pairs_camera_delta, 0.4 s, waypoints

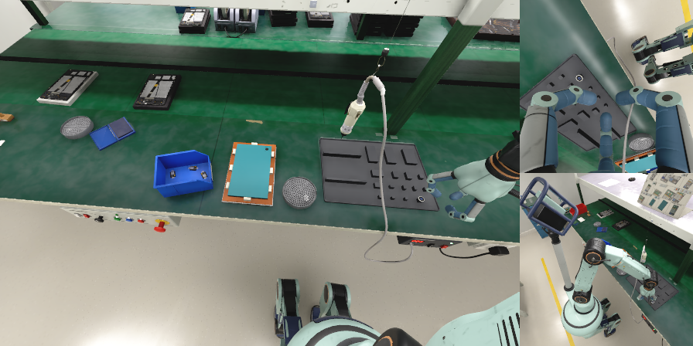R 473 72 546, -1 53 85, -94 29 -19, 31, tips 0 -24 133, 20 11 132, -20 11 132. Base. Head 5 58. Camera 636, 0 -53 -85

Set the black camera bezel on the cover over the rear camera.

position x=+37 y=-4 z=+105 rotation rx=+0.2 ry=+5.8 rz=+8.2 grip=+1 thumb thumb_x=+0 thumb_y=+0 thumb_z=+0 index index_x=+1 index_y=+0 index_z=+0 middle middle_x=-1 middle_y=+0 middle_z=+0 | base forward=+0 left=+0 turn_left=+0.0
